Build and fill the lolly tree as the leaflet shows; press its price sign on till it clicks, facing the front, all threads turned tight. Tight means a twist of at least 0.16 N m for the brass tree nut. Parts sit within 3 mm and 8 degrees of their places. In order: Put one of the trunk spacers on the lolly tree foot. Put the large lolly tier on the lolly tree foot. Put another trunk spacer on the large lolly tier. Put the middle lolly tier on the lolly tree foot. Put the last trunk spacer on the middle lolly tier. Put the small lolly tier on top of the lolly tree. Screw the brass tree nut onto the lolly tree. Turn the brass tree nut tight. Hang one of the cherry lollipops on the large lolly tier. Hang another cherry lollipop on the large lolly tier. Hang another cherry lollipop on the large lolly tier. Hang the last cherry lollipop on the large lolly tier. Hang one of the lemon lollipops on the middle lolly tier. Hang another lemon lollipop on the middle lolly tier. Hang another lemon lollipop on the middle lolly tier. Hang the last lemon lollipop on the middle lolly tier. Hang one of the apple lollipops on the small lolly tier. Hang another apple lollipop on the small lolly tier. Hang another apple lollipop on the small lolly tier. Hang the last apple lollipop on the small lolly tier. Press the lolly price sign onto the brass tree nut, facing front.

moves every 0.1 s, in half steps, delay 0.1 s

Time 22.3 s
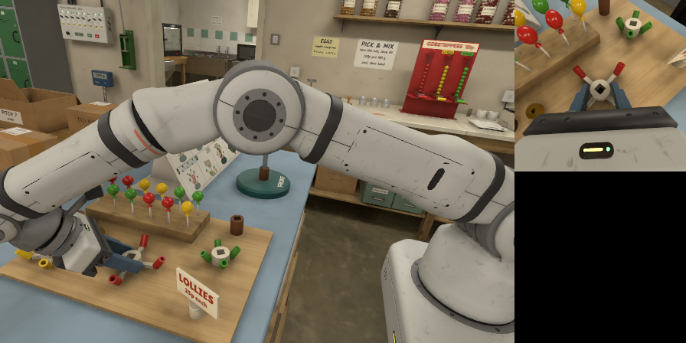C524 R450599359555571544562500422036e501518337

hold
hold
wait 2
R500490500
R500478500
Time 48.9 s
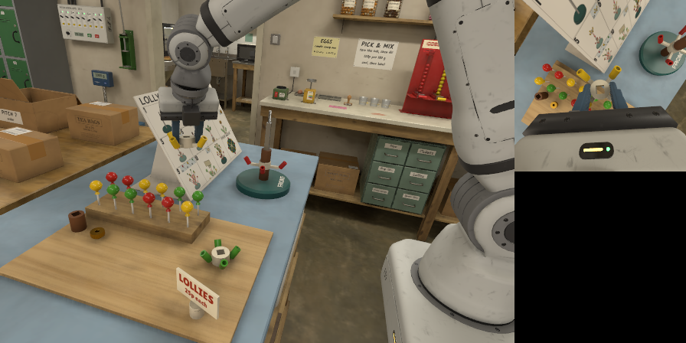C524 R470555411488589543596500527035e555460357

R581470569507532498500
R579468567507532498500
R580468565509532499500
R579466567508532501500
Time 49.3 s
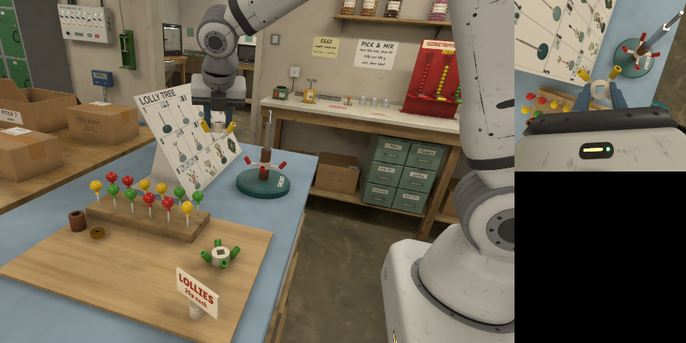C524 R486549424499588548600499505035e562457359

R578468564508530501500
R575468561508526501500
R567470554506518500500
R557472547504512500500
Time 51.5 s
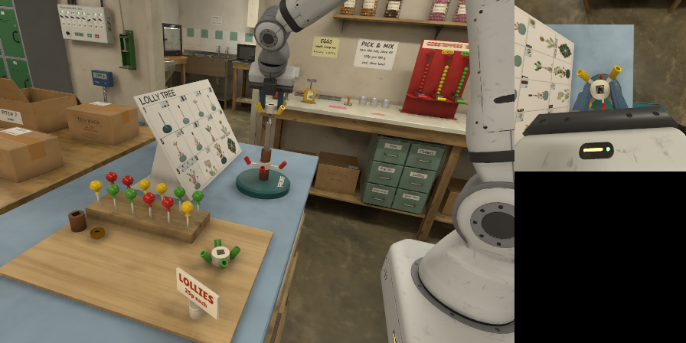C524 R515546454509584553598500482035e570456366

R500534500
R500520500
R500512500
R501506498
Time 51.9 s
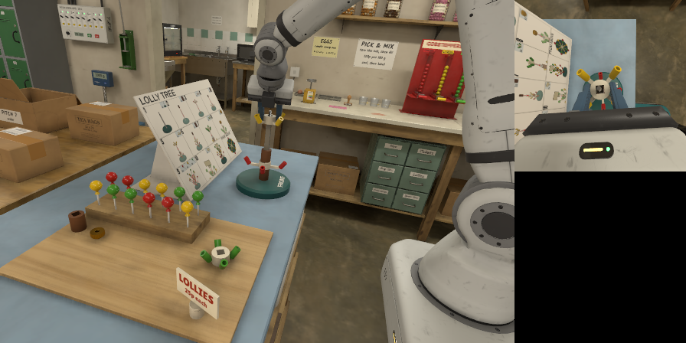C524 R515552454509584553598501482035e568457368

hold
hold
R501500498
hold
hold
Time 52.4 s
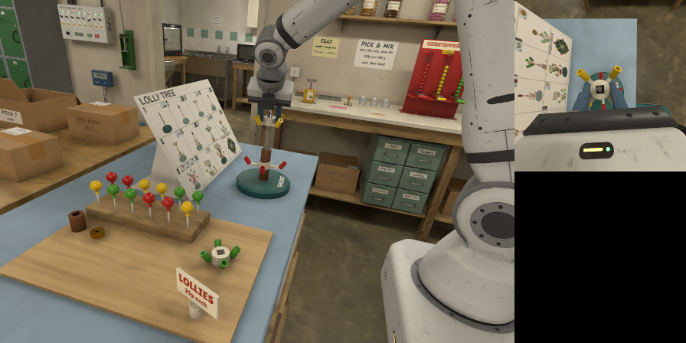C524 R515553454509584553598501482035e568457368

R501512498
R501526498
R501550498
R500568500
R500574500
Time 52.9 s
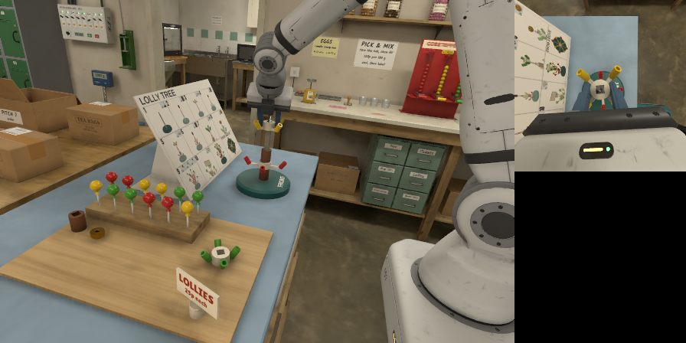C524 R515559454509584553598501482035e565459371

R501566498
R501546498
R501526498499500502500
hold
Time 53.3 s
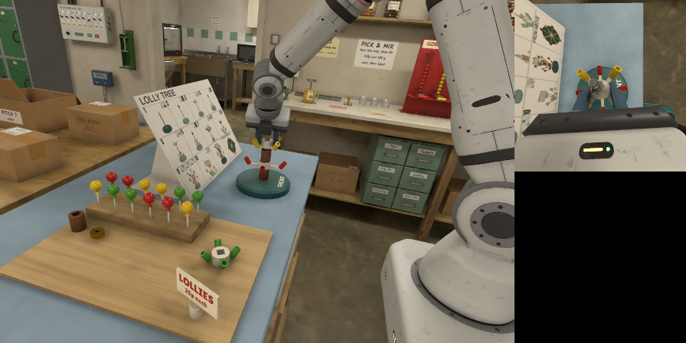C524 R515571454509584553598500482035e561462375

R501502498
hold
hold
R501502498498500499513
hold
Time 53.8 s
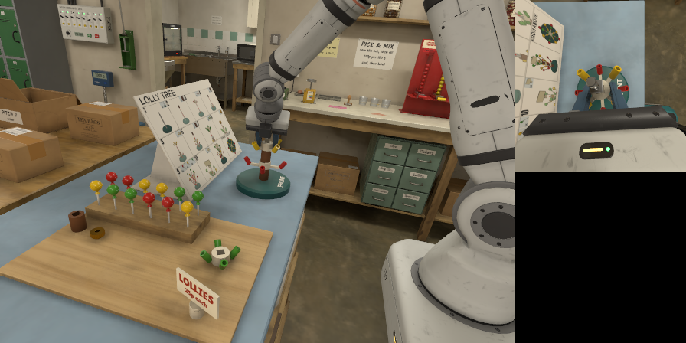C524 R515572454509584553598501482037e561462375

R500502500
hold
hold
hold
R500490496
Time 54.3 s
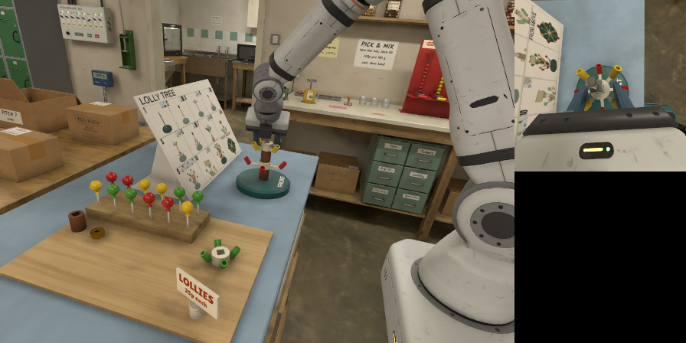C524 R515572454509584553598500482048e561462375

R498480489
R491464473
R483452459
R466448444
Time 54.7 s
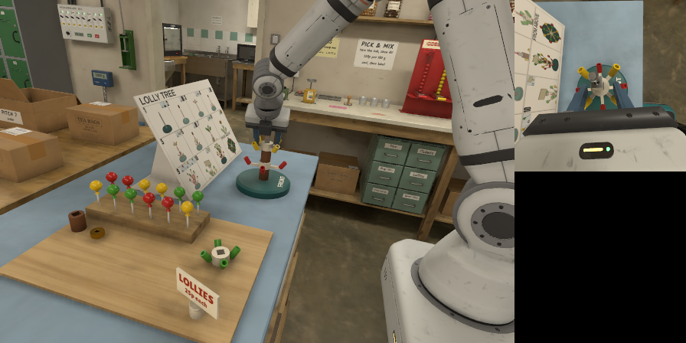C524 R514567450509584553598501482048e563460370

R448452433500498500500
R429466428500494500500
R419480426498492499500
R412494428498490499500
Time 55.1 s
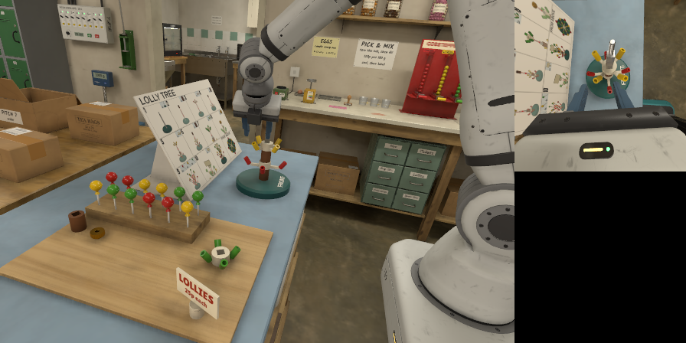C524 R503559437508584553599501484048e562458363

R407502430498488499500
R406508432500486500500
R406512432500486500497
R405516434497488501500
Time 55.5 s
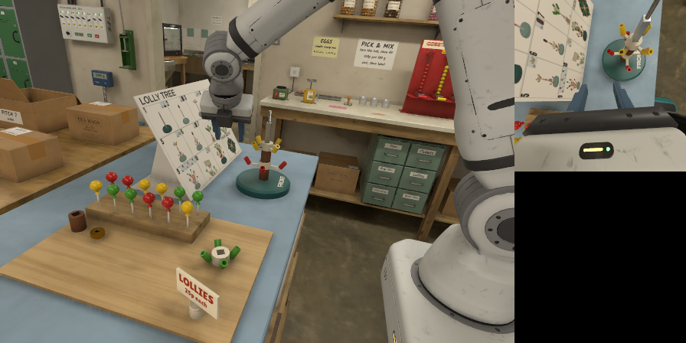C524 R484559424504584553600500492048e553462360

R405520436497488501497
R404524438498486499500
R405526436500486500500
R404528438499486502500
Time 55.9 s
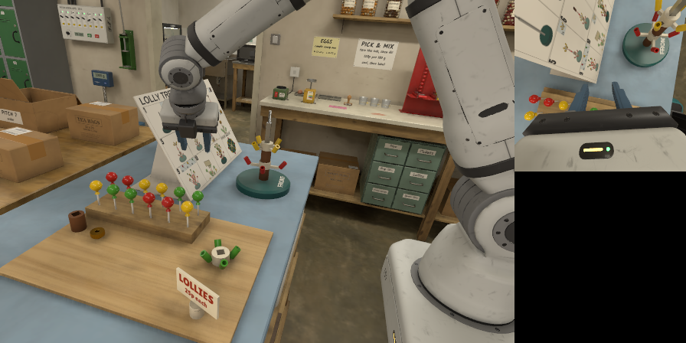C524 R465563411500585553600499501043e541468357

R406530438497486501500
R407532441497486501500
R407534441497486501500
R407538441497488501500
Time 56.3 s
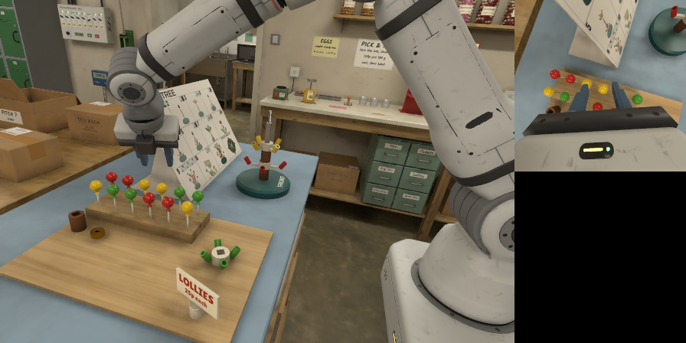C524 R448568400496586552600499509043e531475354

R409540442497488501500
R410542444497486501500
R416542446497486501500
R425542454500490500500
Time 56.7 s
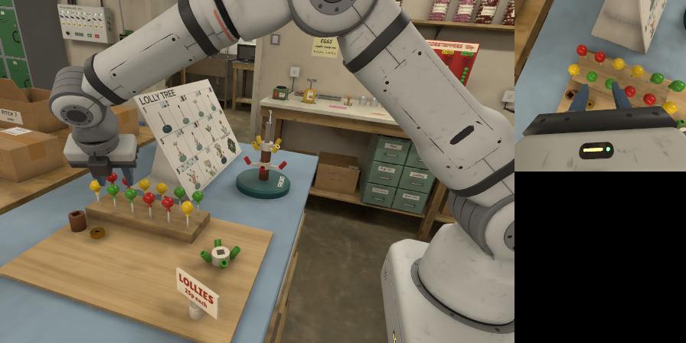C524 R428577387491586549598500519043e516490349

R435538462500492500500
R449534472499494502500
R461528479499496502500
R475520486
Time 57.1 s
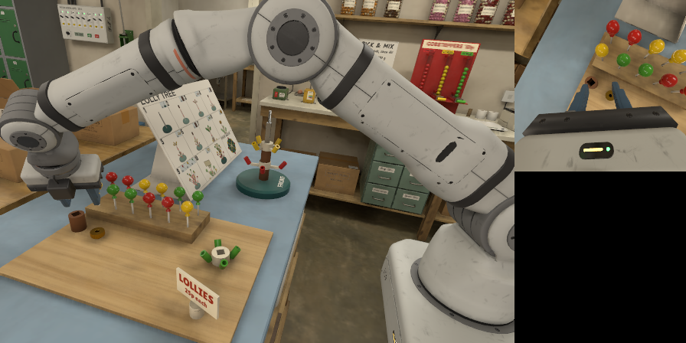C524 R416585380488587548597500524043e508502346

R484514492
hold
R498500499
hold
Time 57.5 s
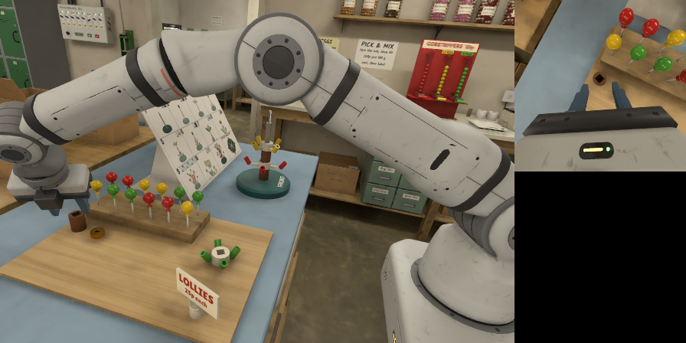C524 R413587379488587549597500524043e507505346

hold
hold
R499512508
R496526516
R494542526
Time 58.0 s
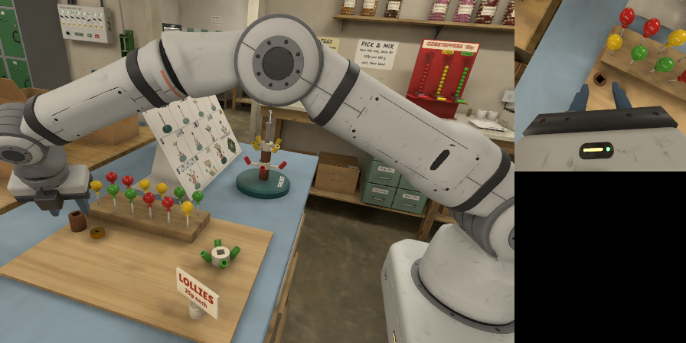C524 R412590380488587549597500524043e506507346

R494546528
R494538521
R496528516
R499514508
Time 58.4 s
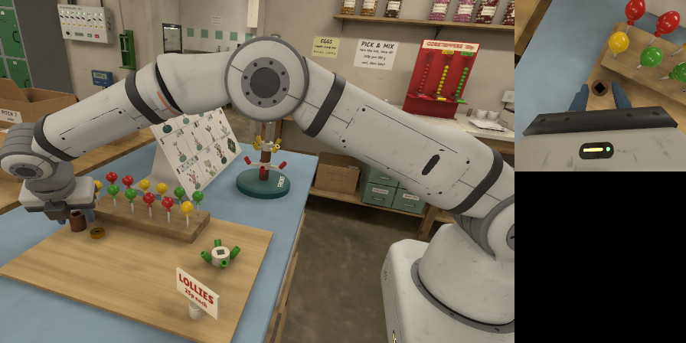C524 R411597384488587548597500524043e504511348

hold
hold
R500498500500500500460
R500498500500500500460
R500500500500500500460
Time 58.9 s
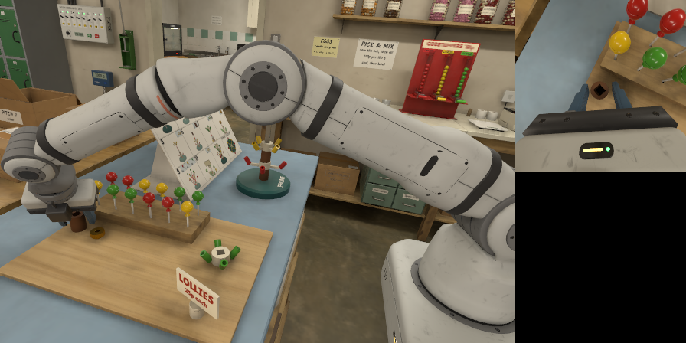C524 R411598385488587548597500524041e504512349

R500500500500500500460
hold
hold
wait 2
R500490500
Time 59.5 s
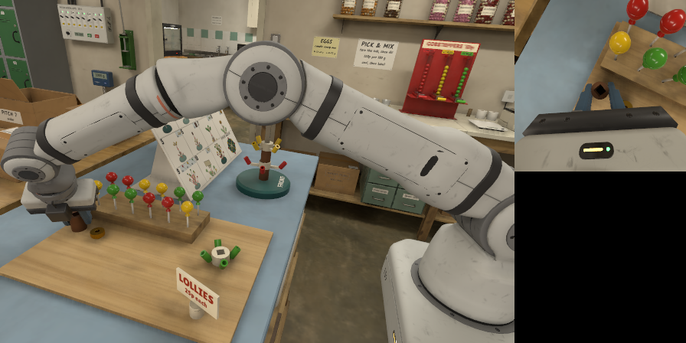C524 R411598385488587548597500524029e504512349

R502476501
R506452502
R513430505
R529412513500502500500
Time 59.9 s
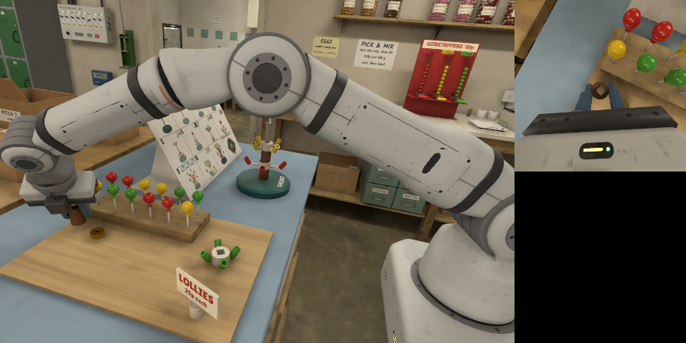C524 R412590385488587549597500524029e506507349

R545406522498506499500
R563410532497514501500
R573418539496522500500
R581430546494530500500
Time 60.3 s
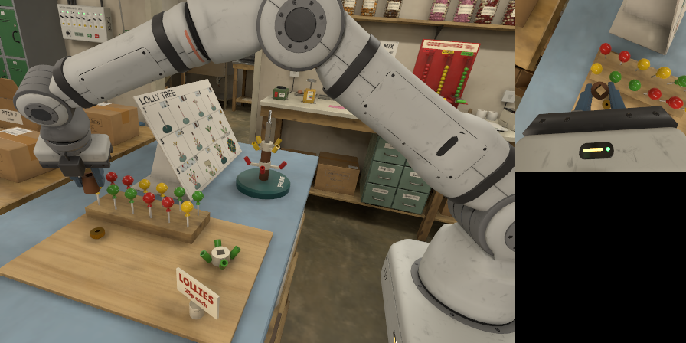C524 R423572391491587548599501516029e515491352

R587436548494532500500
R591444554496534499500
R592446556496536499500
R593454559496536499500
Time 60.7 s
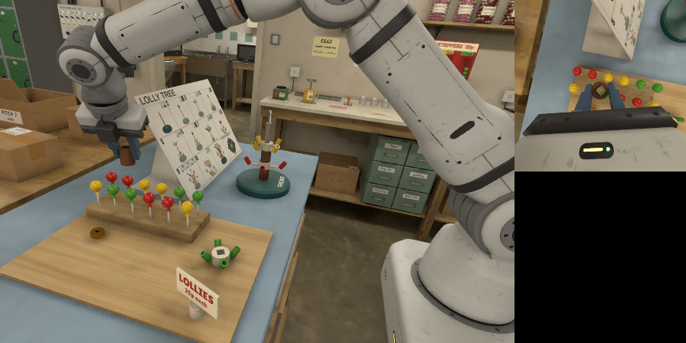C524 R441561401502589546600501493029e526480356

R594458562497536497500
R596462562499536497500
R596462562499536497500
R595466564501536498500
